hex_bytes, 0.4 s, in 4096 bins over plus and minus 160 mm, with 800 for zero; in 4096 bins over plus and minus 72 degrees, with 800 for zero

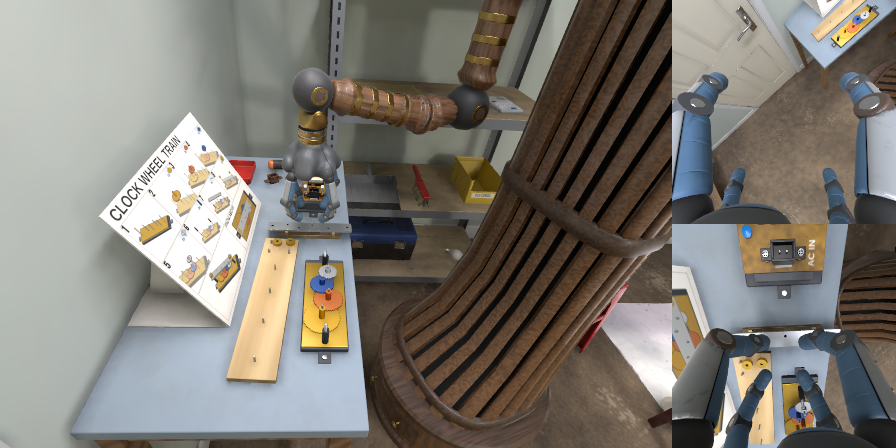R -32 487 683, 1 100 -1, 70 -1 -71, 62, tips 0 -41 179, 41 0 179, 0 41 179, -40 0 179. L 317 -7 -9, -51 86 -2, -8 -2 100, 195, tips 0 110 179, 110 0 179, 0 -110 179, -110 0 179. Camera 575, 4 61 79, 100 -6 0

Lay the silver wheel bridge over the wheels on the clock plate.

8267B89368018017C8AEB800800800800800800800800800800800800800800800800800800000800800800800800800800800800800800800
